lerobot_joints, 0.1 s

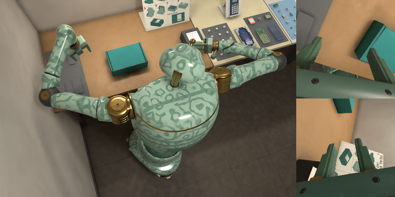R joints 67 93 -91 115 -7 40 -49, 422 -300 937, 47 83 -28, 3 31 95, 32. L joints 91 65 -67 101 132 -118 93, 503 344 1012, 10 -14 -99, 28 -95 16, 80. Torso joints 278. Base. Camera -213 252 2046, 32 -15 -93, -32 -95 4
{"right_j1.pos": 67.1, "right_j2.pos": 93.3, "right_j3.pos": -90.9, "right_j4.pos": 115.5, "right_j5.pos": -7.5, "right_j6.pos": 39.9, "right_j7.pos": -48.7, "right_grip.pos": 29, "left_j1.pos": 91.1, "left_j2.pos": 64.7, "left_j3.pos": -67.4, "left_j4.pos": 101.4, "left_j5.pos": 132.0, "left_j6.pos": -117.8, "left_j7.pos": 92.6, "left_grip.pos": 73, "t1.pos": 277.6, "forward.pos": 0.0, "left.pos": 0.0, "turn_left.pos": 0.0}

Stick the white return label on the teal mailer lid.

{"right_j1.pos": 65.6, "right_j2.pos": 96.1, "right_j3.pos": -93.9, "right_j4.pos": 113.9, "right_j5.pos": 2.7, "right_j6.pos": 43.0, "right_j7.pos": -54.4, "right_grip.pos": 29, "left_j1.pos": 91.2, "left_j2.pos": 64.7, "left_j3.pos": -67.4, "left_j4.pos": 101.4, "left_j5.pos": 132.0, "left_j6.pos": -117.8, "left_j7.pos": 92.6, "left_grip.pos": 73, "t1.pos": 277.6, "forward.pos": 0.0, "left.pos": 0.0, "turn_left.pos": 0.0}
